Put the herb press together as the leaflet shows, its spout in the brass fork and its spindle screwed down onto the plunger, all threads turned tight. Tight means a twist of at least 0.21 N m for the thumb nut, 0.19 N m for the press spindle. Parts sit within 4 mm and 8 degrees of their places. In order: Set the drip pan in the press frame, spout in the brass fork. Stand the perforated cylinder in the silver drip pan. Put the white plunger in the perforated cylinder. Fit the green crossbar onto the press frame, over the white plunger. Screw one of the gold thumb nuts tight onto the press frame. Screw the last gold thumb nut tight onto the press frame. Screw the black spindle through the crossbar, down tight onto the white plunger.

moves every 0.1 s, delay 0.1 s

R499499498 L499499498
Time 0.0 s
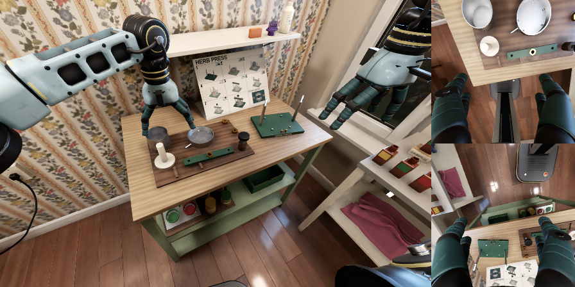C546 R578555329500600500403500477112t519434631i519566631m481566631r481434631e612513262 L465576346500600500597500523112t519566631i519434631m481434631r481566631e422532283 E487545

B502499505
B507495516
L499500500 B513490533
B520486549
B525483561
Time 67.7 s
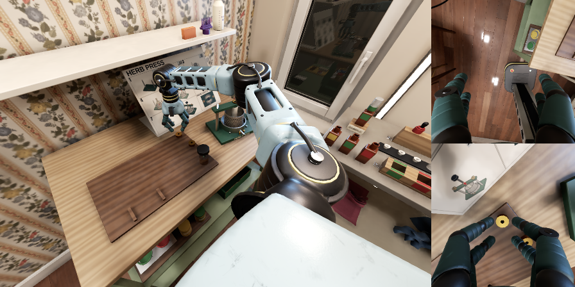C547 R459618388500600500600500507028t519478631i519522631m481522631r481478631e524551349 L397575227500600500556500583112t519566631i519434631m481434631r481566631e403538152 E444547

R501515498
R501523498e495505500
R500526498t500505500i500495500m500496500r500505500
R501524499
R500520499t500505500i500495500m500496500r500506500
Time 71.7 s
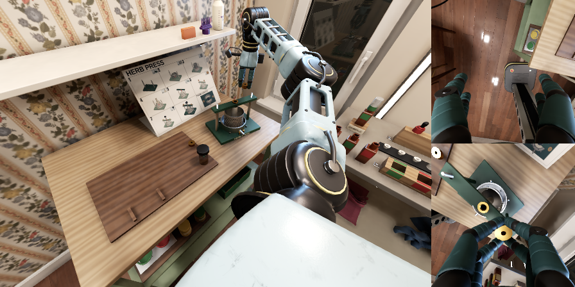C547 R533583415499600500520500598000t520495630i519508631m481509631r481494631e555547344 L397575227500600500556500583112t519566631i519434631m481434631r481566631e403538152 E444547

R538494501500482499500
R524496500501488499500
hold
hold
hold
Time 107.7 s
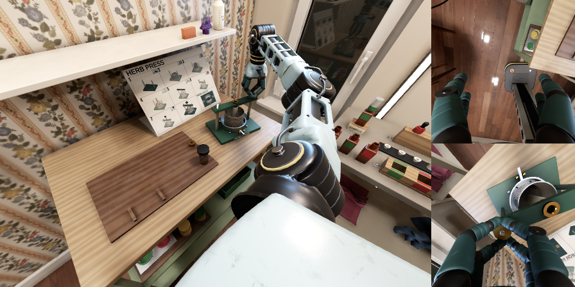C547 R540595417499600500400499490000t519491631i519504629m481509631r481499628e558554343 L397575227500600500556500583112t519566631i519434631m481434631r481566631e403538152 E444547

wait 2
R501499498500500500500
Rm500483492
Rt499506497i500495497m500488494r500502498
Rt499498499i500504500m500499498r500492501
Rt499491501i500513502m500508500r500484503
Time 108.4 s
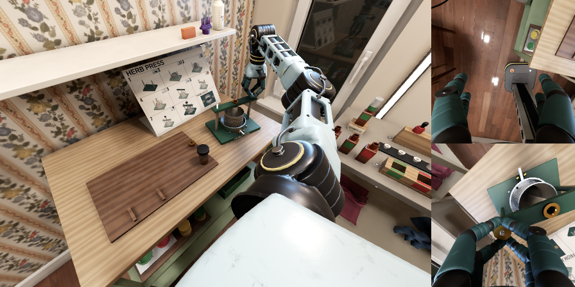C547 R540595417499600500401499488000t520491630i519504629m481509631r481498628e557554343 L397575227500600500556500583112t519566631i519434631m481434631r481566631e403538152 E444547

Rt499490501i500515502m500510500r500482503
Rt499491501i500515502r500480504
Rt500495500i500512501r500484502
Rt500499500i500504500m500502500r500494501
Ri500499500r500501500
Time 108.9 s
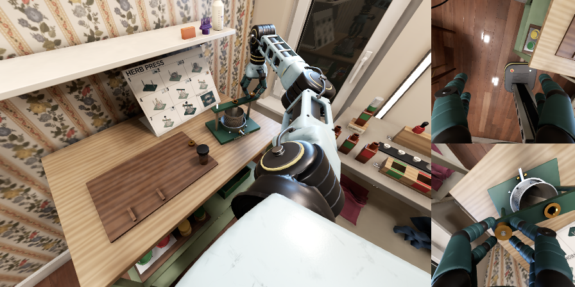C548 R540598415499600500401499489025t519480631i519521631m481519631r481478631e557557342 L396577226500600500557500582112t519566631i519434631m481434631r481566631e401541152 E444547

Rt500501500
hold
hold
R500490498t500497500i500503500m500503500r500498500
R499481497500499499500i500503500
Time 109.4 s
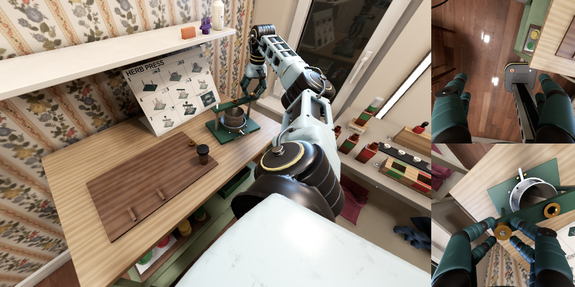C548 R540597415499600500401499489023t519480631i519519631m481519631r481480631e556557342 L396577226500600500557500582112t519566631i519434631m481434631r481566631e401541152 E444547

R493476493500493499500
R485477488500485499500
R474482481500474500500
R465486475500465500500
R458490471500455500500
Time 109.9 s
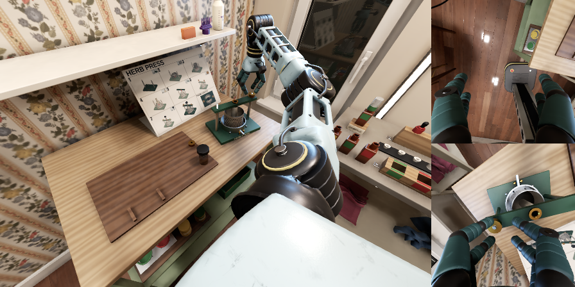C547 R535588414500600500404500472028t519478631i519522631m481522631r481478631e557553343 L397575227500600500556500583112t519566631i519434631m481434631r481566631e403538152 E444547

R454493467500448500500
R453495467499444500500
R454497467499441501500
R455498469499441501500
R457499470499440501500
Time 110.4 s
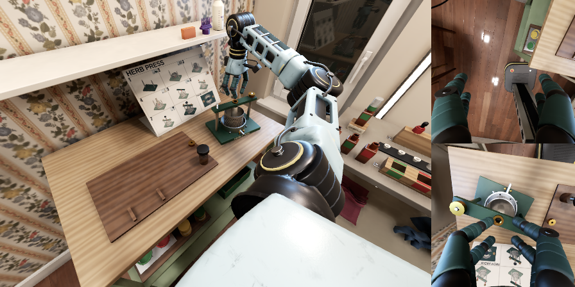C548 R516588400501600501450501413028t519478631i519522631m481522631r481478631e559554341 L396577226500600500557500582112t519566631i519434631m481434631r481566631e401541152 E444547

R458499471499440501500
R459500471499440500500
R460501472500441500500
R461503473500441500500
R461506473500441501500
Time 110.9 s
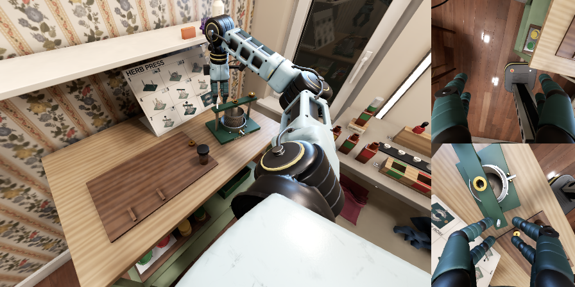C547 R502586392501600500519500402028t519478631i519522631m481522631r481478631e556555344 L397575227500600500556500583112t519566631i519434631m481434631r481566631e403538153 E444547

R462509474499441501500
R462513474499441501500
R462517474499440500500
R463524474500440500500
R465530476500441500500
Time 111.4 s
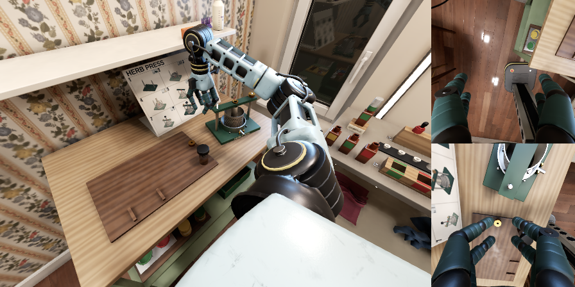C547 R487590382501600500583499445028t519478631i519522631m481522631r481478631e550560346 L397575227500600500556500583112t519566631i519434631m481434631r481566631e403538153 E444547

R469540478500441501500
R474547481500442501500
R481551485500447501500
R488551490500455501500
R493544494500467501500
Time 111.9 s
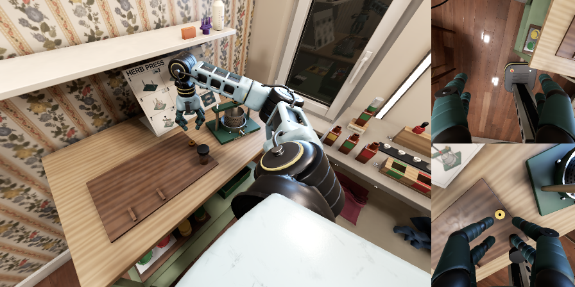C547 R476609375500600500597500523028t519478631i519522631m481522631r481478631e545567346 L397575227500600500556500583112t519566631i519434631m481434631r481566631e403538153 E444547

R497535497500479500500
R499522498500489500500
R500511498500495500500
R501504499
hold
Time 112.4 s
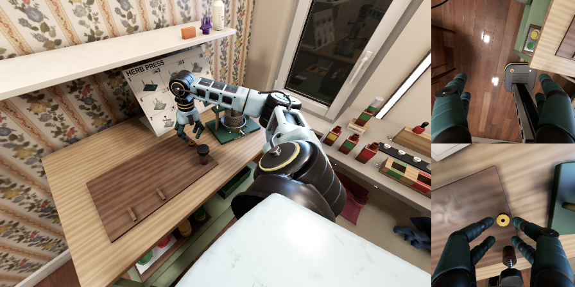C547 R474618374500600500591500541028t519478631i519522631m481522631r481478631e545569345 L397575227500600500556500583112t519566631i519434631m481434631r481566631e403538153 E444547

hold
hold
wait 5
R500507500
R500515500
R501524499
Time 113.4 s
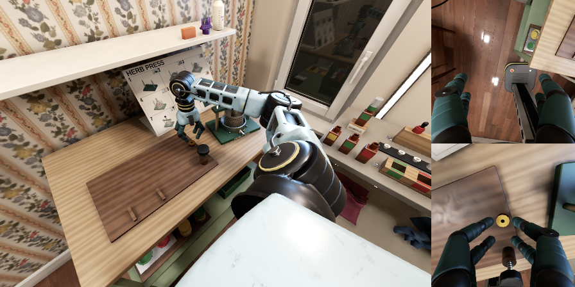C547 R475620375500600500591500541028t519478631i519522631m481522631r481478631e545570345 L397575227500600500556500583112t519566631i519434631m481434631r481566631e403538153 E444547

R501527499t500505500i500495500m500495500r500505500
R501525499
R501520499t500505500i500495500m500495500r500505500
R500513499t500505500i500495500m500495500r500505500
Rt500505500i500495500m500495500r500505500
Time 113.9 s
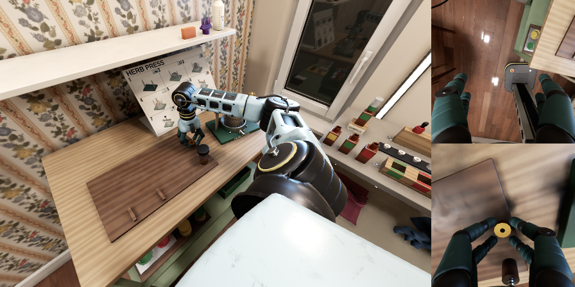C547 R475628375500600500591500541019t519483631i519518631m481517631r481483631e545572345 L397575227500600500556500583112t519566631i519434631m481434631r481566631e403538153 E444547

Rt500505500i500495500m500495500r500505500
R501500499t500505500i500495500m500495500r500505500
Rt500505500i500495500m500495500r500505500
R501499499t500503500i500495500m500495500r500505500
Rt500502499i500497499m500497499r500503499
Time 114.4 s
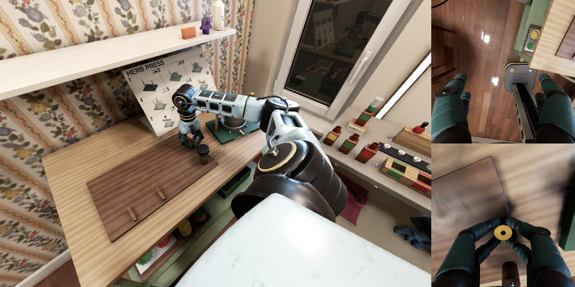C547 R475629374500600500591500541006t519489632i519512632m481511632r481489632e545572345 L397575227500600500556500583112t519566631i519434631m481434631r481566631e403538153 E444547

Rt500505497i500492496m500492496r500508496
R500498499t500509495i500487493m500487493r500513493
R501489499t500509496i500486493m500486493r500514493
R501477499500498501500
R501461500500490501500
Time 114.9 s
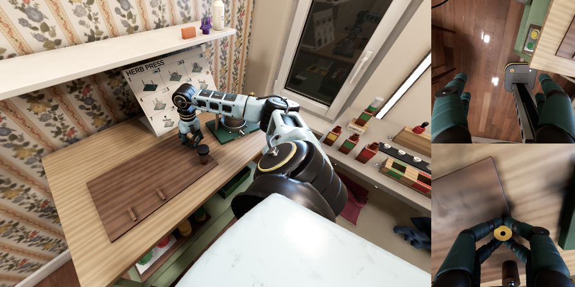C547 R475628374500600500591500541000t519493629i519508630m481507629r481492630e545572345 L397575227500600500556500583112t519566631i519434631m481434631r481566631e403538153 E444547

R502448500500481500500
R503437501500469500500
R505430502500460500500
R509427505500452500500
R513428507500447500500
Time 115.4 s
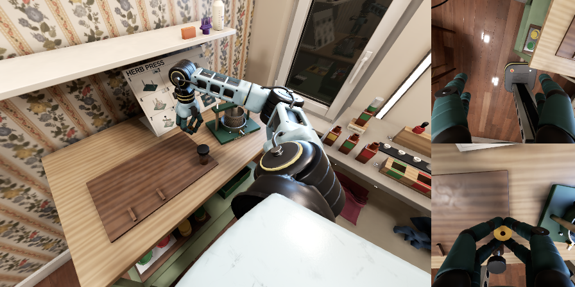C547 R475607375500600500573500568000t519493629i519508630m481507629r481492630e545567346 L397575227500600500556500583112t519566631i519434631m481434631r481566631e403538153 E444547

R519432512500445499500e497478504
R524438515500445499500e501475503
R530449520500449499500e506477501
R535462524500452500500e510482499
R542476530500454500500e515486497
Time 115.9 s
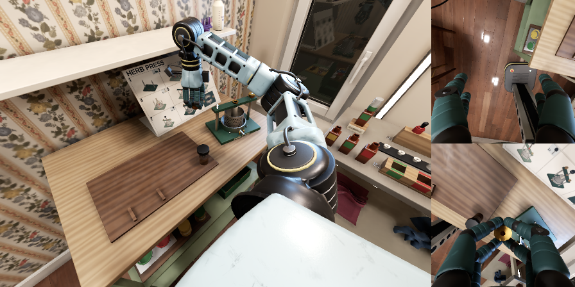C547 R483583381500600500512500599000t519493629i519508630m481507629r481492630e546558347 L397575227500600500556500583112t519566631i519434631m481434631r481566631e403538153 E444547

R547487534500455500500
R549495535500459500500
R547500533501464500500
R539504527501472499500
R530507520501480499500
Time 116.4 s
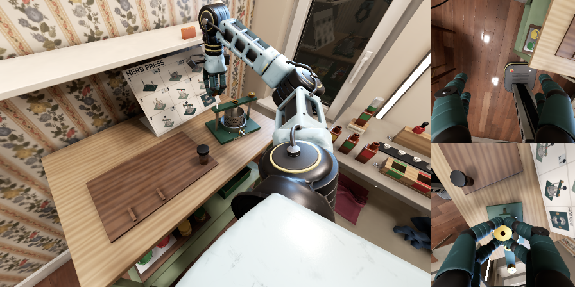C547 R500579394499600500459500591000t519493629i519508630m481507629r481492630e552554346 L397575227500600500556500583112t519566631i519434631m481434631r481566631e403538152 E444547

R519505512501488499500
hold
hold
hold
hold
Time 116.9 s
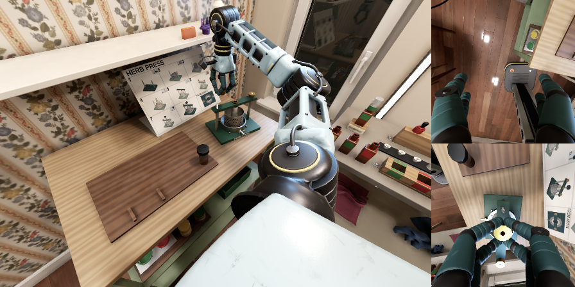C547 R506581398500600500446500584000t519493629i519508630m481507629r481492630e555553345 L397575227500600500556500583112t519566631i519434631m481434631r481566631e403538152 E444547

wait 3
R500499498
hold
hold
R496504495
R491509493
R488514491
R488517491
R491517493
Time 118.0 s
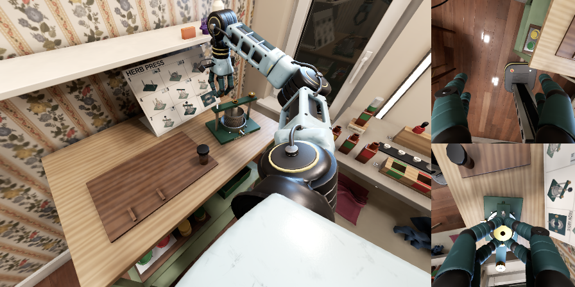C547 R504584397500600500446500584000t519493629i519508630m481507629r481492630e555553344 L397575227500600500556500583112t519566631i519434631m481434631r481566631e403538153 E444547

R494515495
R498510497
hold
hold
hold
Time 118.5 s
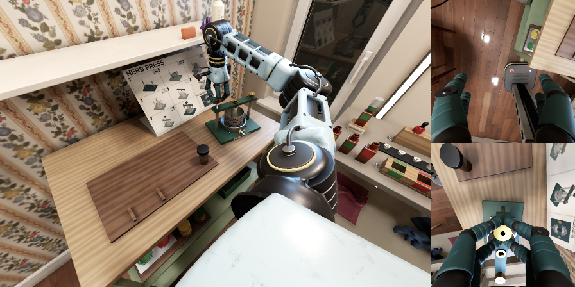C547 R502589395500600500446500584000t519493629i519508630m481507629r481492630e556554344 L397575227500600500556500583112t519566631i519434631m481434631r481566631e403538153 E444547

hold
R500500499
R500502499
R500503499
R500505499
R500505498
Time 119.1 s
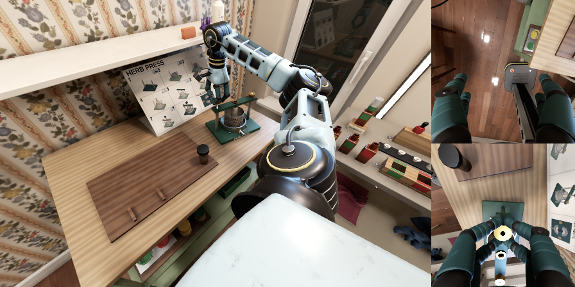C547 R502590395500600500446500584000t519493629i519508630m481507629r481492630e556554344 L397575227500600500556500583112t519566631i519434631m481434631r481566631e403538153 E444547

R501506498
R501506498
R501506499
R500505499
R500505499
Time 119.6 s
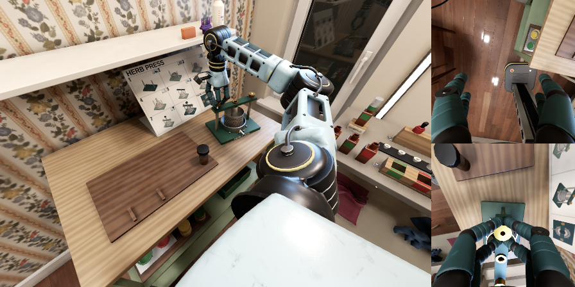C547 R502593395500600500446500584000t519493629i519508630m481507629r481492630e556554344 L397575227500600500556500583112t519566631i519434631m481434631r481566631e403538153 E444547

R500504499
R501503498
hold
hold
hold
R501499499500512500500
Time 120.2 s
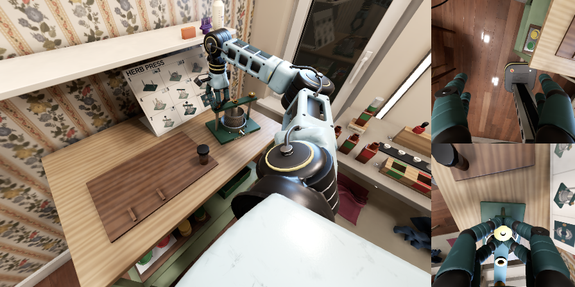C547 R502594395500600500446500584000t519493629i519509630m481507629r481492630e557554344 L397575227500600500556500583112t519566631i519434631m481434631r481566631e403538152 E444547

R501499499500525500500
R501499499500546500500
R501499499500563500500
R501499499500575500500
R501499498500580500500
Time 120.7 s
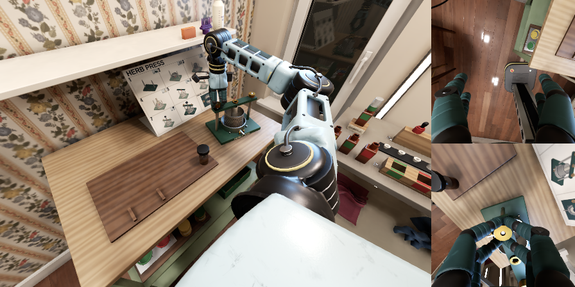C547 R502594395500600500491500600000t519493629i519508630m481507629r481492630e557554344 L397575227500600500556500583112t519566631i519434631m481434631r481566631e403538153 E444547

R501499498500582500500
R501499498500583500500
R501499499500583500500
R501499499501583500500
R501499499501583500500
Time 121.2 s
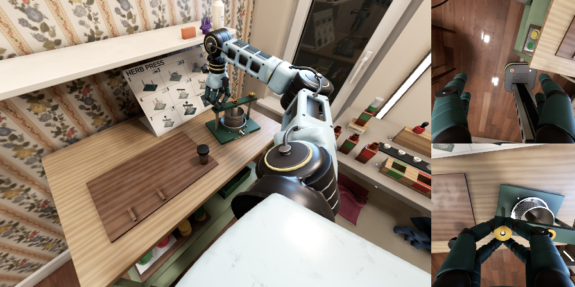C547 R502594395500600500589500546000t519493629i519508630m481507629r481492630e557554344 L397575227500600500556500583112t519566631i519434631m481434631r481566631e403538152 E444547

R501499499501583500500
R501499499500584500500
R501499499500584500500
R501499499500584500500
R501499499500583500500
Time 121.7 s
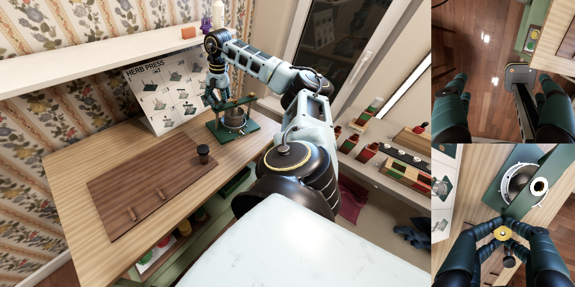C547 R502594395500600500581500441000t519493629i519508630m481507629r481492630e557554344 L397575227500600500556500583112t519566631i519434631m481434631r481566631e403538153 E444547

R501499499500583500500
R501498499500583500500
R501498499500583500500
R501498499500583500500
R501498499500583500500
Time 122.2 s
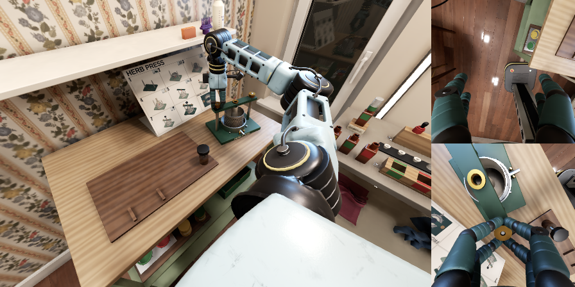C547 R502594395500600500496500400000t519493629i519508630m481507629r481492630e557554344 L397575227500600500556500583112t519566631i519434631m481434631r481566631e403538153 E444547

R501498499500584500500
R501498499500584500500
R501497499500584500500
R502497499500583500500
R502497499500581500500i500489495r500511495
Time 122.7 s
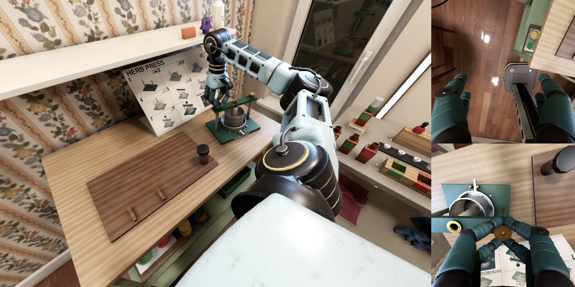C547 R502594395500600500405500469000t519493629i519508630m481507629r481492630e556555344 L397575227500600500556500583112t519566631i519434631m481434631r481566631e403538152 E444547

R501497499500571500500t499502499i500494497m500495497r500506497
R501497498500558500500t499495501i500502500m500503500r500498500e500498501
R501497498501538500500t499491501i500508501m500509501r500492501
R501497498501521501500t499490501i500509501m500509501r500491501
Rt500492501i500509501m500509501r500491501
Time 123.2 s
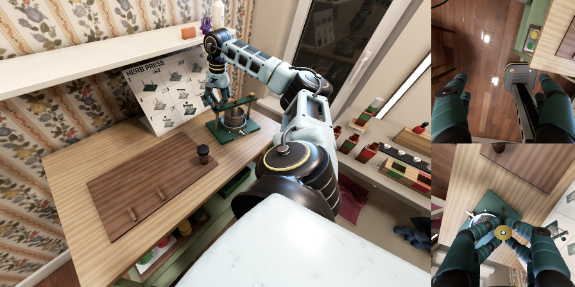C547 R502594395500600500408500539012t519486630i519514631m481514630r481487630e557554344 L397575226500600500556500583112t519566631i519434631m481434631r481566631e403538152 E444547

Rt500497501m500505501r500495501
R500500499i500501500m500501500r500498500
Rt500501500m500499500
R501499499500496500500r500501500
R501499499500476500500
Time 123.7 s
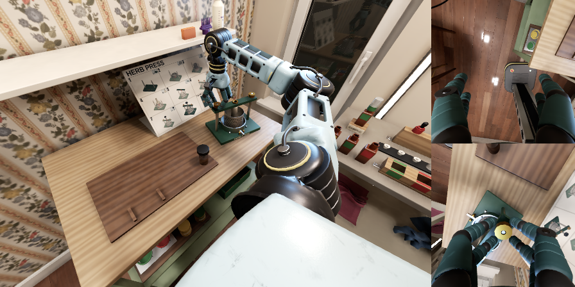C547 R502594395500600500409499542019t519482631i519518631m481518631r481482631e557554344 L397575227500600500556500583112t519566631i519434631m481434631r481566631e403538153 E444547

R501499499500453499500
R500499499500434499500
R500499499500424500500
R500499498500420500500
R501499498500419500500
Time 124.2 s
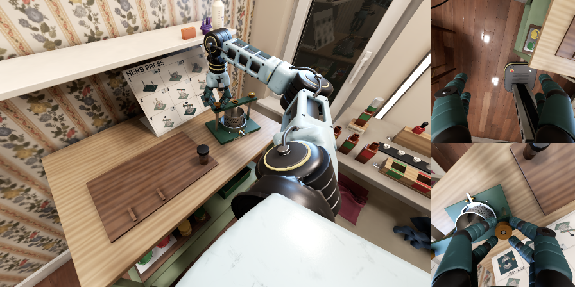C547 R502594395500600500403500476019t519483631i519518631m481517631r481483631e556554344 L397575227500600500556500583112t519566631i519434631m481434631r481566631e403538153 E444547

R501499498500419500500
R501499499500419500500
R500499499500418500500
R500499499501418500500
R500499499501418500500
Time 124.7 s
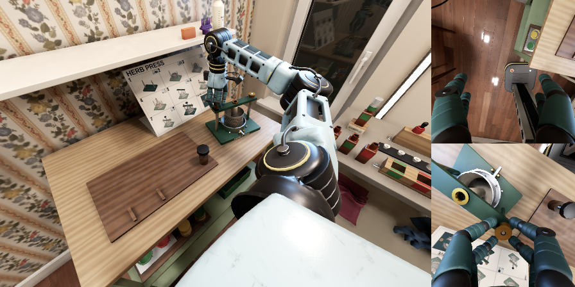C547 R502594395500600500475500403019t519483631i519518631m481517631r481483631e556555344 L397575227500600500556500583112t519566631i519434631m481434631r481566631e403538153 E444547

R500499499501418500500
R501499499500418500500
R501500498500419500500
R501500498500419500500
R500499498500419500500
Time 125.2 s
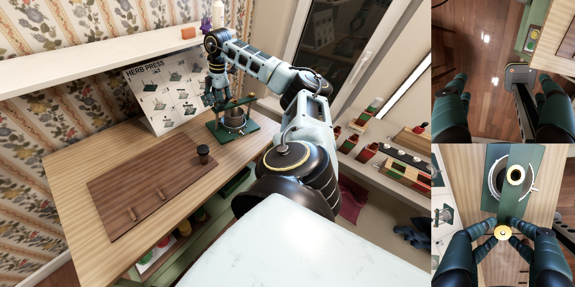C547 R502594395500600500580500441019t519483631i519518631m481517631r481483631e556555344 L397575227500600500556500583112t519566631i519434631m481434631r481566631e403538153 E444547

R500499499500418500500
R500499499500418500500
R501499499500418500500
R501499499500419501500
R501499499500419501500
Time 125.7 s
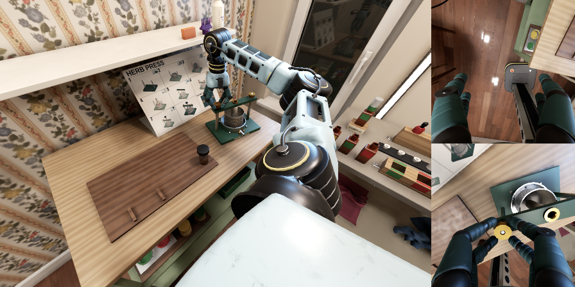C547 R502594395500600500594500533019t519483631i519518631m481517631r481483631e556555344 L397575227500600500556500583112t519566631i519434631m481434631r481566631e403538153 E444547

R500499499500419501500
R500499499501418500500
R500499499501418500500t500505500i500495500m500496500r500505500
R501499498501418500500
R501499498500420500500t500505500
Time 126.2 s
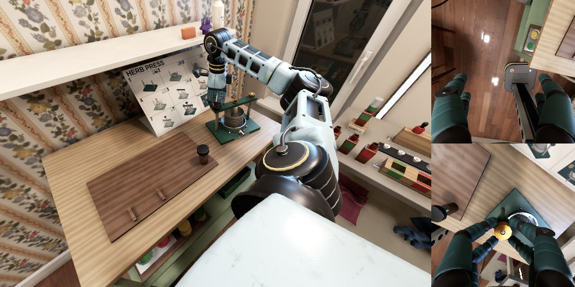C547 R502594395500600500516500599015t519485631i519516631m481516631r481485631e556555344 L397575227500600500556500583112t519566631i519434631m481434631r481566631e403538153 E444547

R501499498500430500500t500505500i500495500m500496500r500505500
R500499499500443500500t500501500i500495500m500496500r500505500
R501499499500463500500t500499500i500498500m500496500r500505500
R501499499500479500500t500502499i500497498m500498499r500503498
Rt500507497i500492496m500495497r500507496
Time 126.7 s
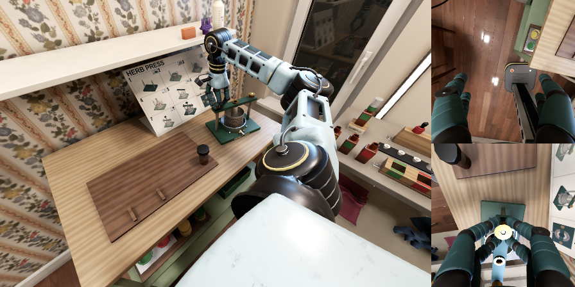C547 R502594395500600500439500579008t519488631i519512631m481510631r481491631e557555344 L397575227500600500556500583112t519566631i519434631m481434631r481566631e403538153 E444547

Rt500509497i500489495m500493497r500508496
Rt500507497
hold
R500499499500504500500r500507497
R500499499500524500500
R500499499500548500500m500494497
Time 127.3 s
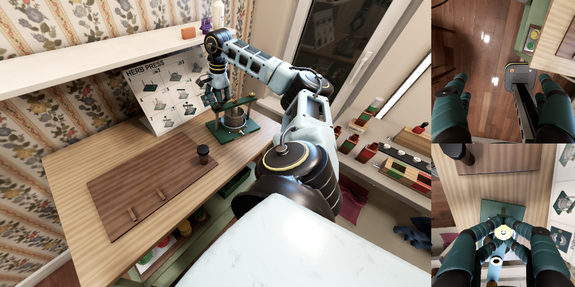C547 R502594395500600500438500578002t519492630i519510630m481509630r481493630e557555344 L397575227500600500556500583112t519566631i519434631m481434631r481566631e403538152 E444547

R501499499500567500500
R501499499500576500500
R501499499500580500500t499506498i500490496m500492497r500508497
R501499499500581500500t499507497i500488495m500491496r500510496
R501499499500582500500t499508497m500490496r500510495
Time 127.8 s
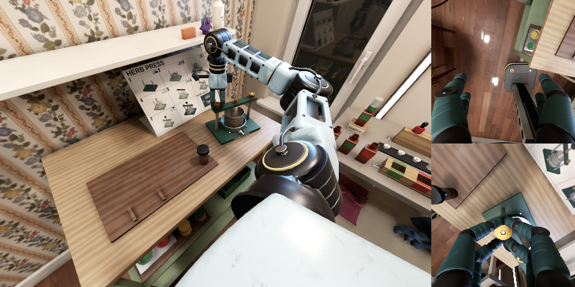C547 R502594395500600500520500598001t519492630i519509630m481508630r481493630e556555344 L397575227500600500556500583112t519566631i519434631m481434631r481566631e403538153 E444547

R501499499500582500500
R501499499500582500500
R501499499500582500500
R501499499500582500500
R501499499500582500500
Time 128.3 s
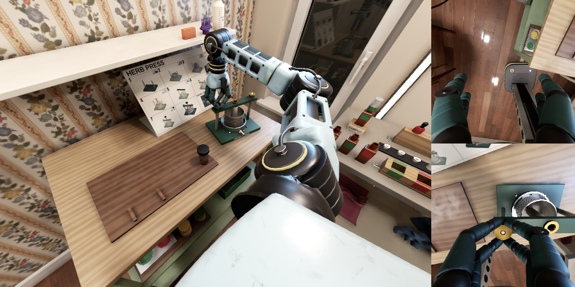C547 R502594395500600500596500528000t519492630i519508630m481508630r481493630e557555344 L397575227500600500556500583112t519566631i519434631m481434631r481566631e403538153 E444547

R501499499500582500500
R501499499500581500500
R501499499500581500500
R501499499500582500500
R501499499500582500500
